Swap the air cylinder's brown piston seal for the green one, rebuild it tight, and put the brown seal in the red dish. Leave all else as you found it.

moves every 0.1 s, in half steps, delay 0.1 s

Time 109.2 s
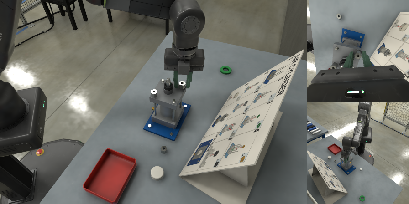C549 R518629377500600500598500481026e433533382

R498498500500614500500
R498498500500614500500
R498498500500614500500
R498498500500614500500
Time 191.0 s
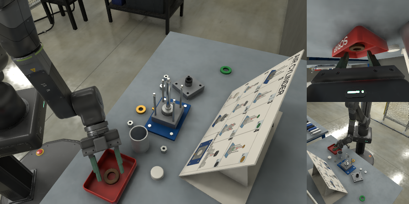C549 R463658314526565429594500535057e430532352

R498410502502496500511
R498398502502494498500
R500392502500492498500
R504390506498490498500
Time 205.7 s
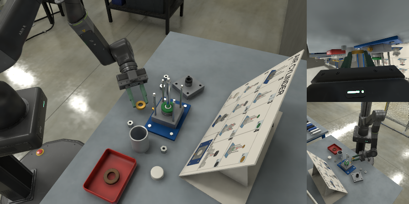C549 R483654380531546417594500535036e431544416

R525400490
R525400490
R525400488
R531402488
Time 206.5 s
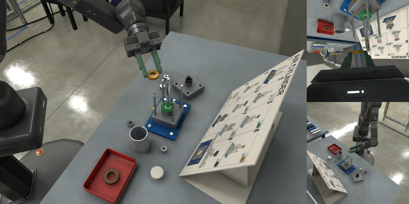C549 R497613375531546417594500535036e417524401

R545490483
R524496492
hold
R498498500
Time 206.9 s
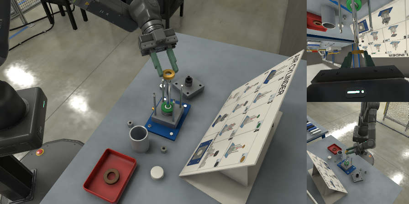C549 R507610371531546417594500535036e421527399

hold
R498502498
R498512500
R498524500
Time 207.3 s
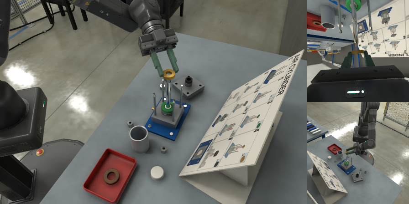C549 R507611371531546417594500535036e422527399

R498528500
R498530498
R496532498
R496538500
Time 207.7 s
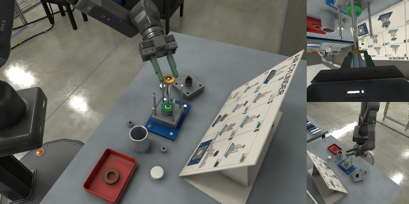C549 R507617371531545417594500535036e424530400

R498552500
R500566500
R500572498
R498572498
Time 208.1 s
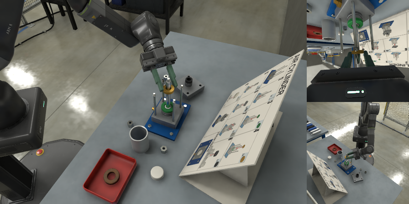C549 R507628371531545417594500535036e430535402

R498564500
R498550500
R498536500
R498524498500500500514
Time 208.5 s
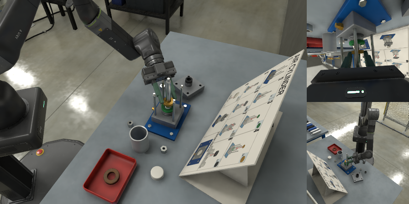C549 R507643371531545417594500535036e437544404

R498512498
hold
hold
hold
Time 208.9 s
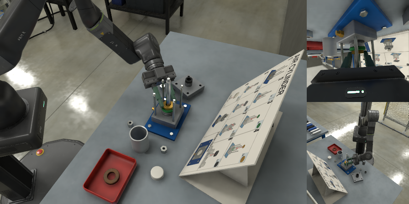C549 R507646371531545416594500535036e438546405

hold
hold
hold
R489496521
R481494545
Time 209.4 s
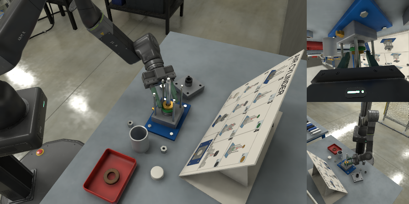C549 R507646372531545416594500535050e438546405

R468492562
R456492563500500500525
R435488542
R415484516
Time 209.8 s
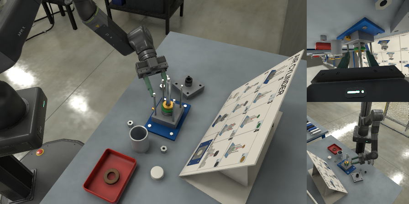C549 R499645385532545417594500535050e433545413

R403480493
R402480477
R419482453
R443486434
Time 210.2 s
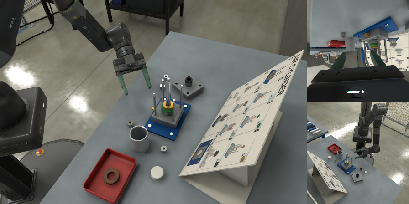C549 R479641383532545417593500536075e423535415

R480492413
R509496399
R525498396
R528498404
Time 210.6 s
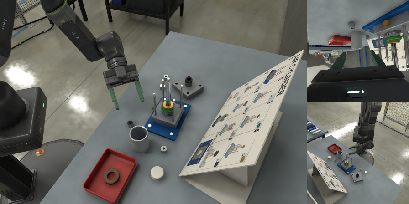C549 R476639363531546417594500535075e423530403

R523498424
R516498447
R508498473
hold
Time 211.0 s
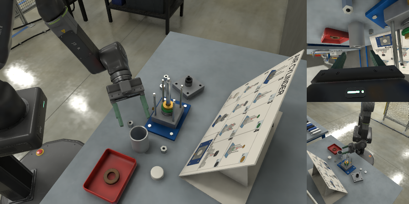C549 R481639348531546417594500535075e428530390

hold
hold
hold
R499514492
R503530486
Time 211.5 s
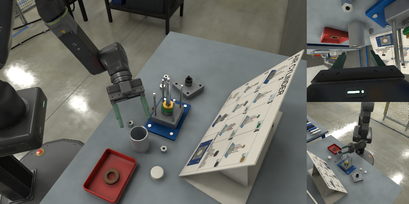C549 R481640348531545417594500535075e428530390

R507540482
R505540482
R503538482
R503530486
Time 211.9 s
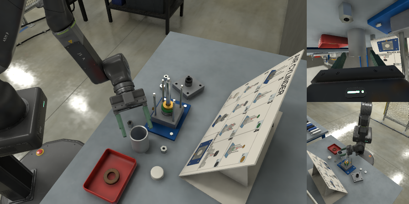C549 R483648344531545416594500535075e434536388

R501518492
hold
hold
R498498500500500500471
hold
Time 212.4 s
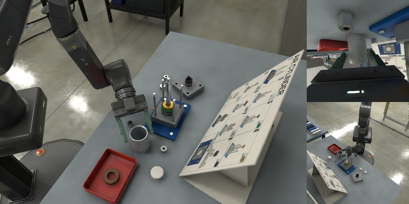C549 R483652342531545417594500535075e438539386

hold
hold
hold
hold
hold
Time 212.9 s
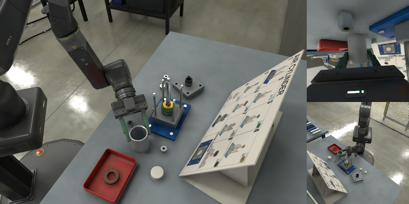C549 R483652342531545416594500535057e438539386

hold
R500476500
R500450500
R498424502
R500406504
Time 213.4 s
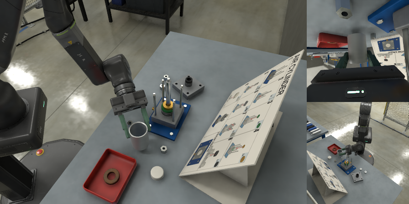C549 R483645343531546417594500535057e434535386

R502398506
R505396508
R509394511
R511396517
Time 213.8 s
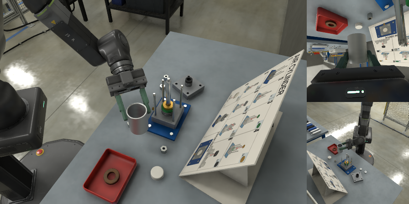C549 R484623344531546417594500535057e419522385

R522406529
R535416544
R548436561
R555458572
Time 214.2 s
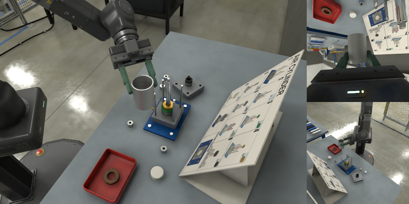C549 R491603352531546417594500535057e407515386

R559480576
R557492572
R546496557
R531498540
